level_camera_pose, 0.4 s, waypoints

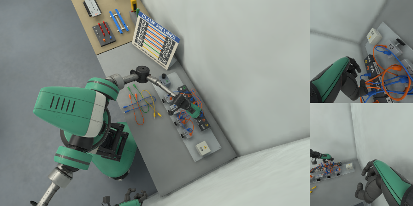R -78 1103 -39, 25 71 66, 97 -19 -17, 13, tips 17 27 107, 17 67 108, 6 43 74, -10 41 66, -22 39 60. L 276 1278 430, 37 87 33, -65 -1 76, 13, tips 17 -28 106, 17 -67 108, 7 -44 74, -10 -40 66, -21 -39 60. Base. Camera 1425, 0 93 37, 100 0 0
R481776240525571566597481483013t500500500i500500500m500500500r500500500l500500500 L569819357537587533435499576013t500500500i500500500m500500500r500500500l500500500 B500500500

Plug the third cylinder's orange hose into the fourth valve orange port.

L568823359534591525438501579013t500501500m500500499
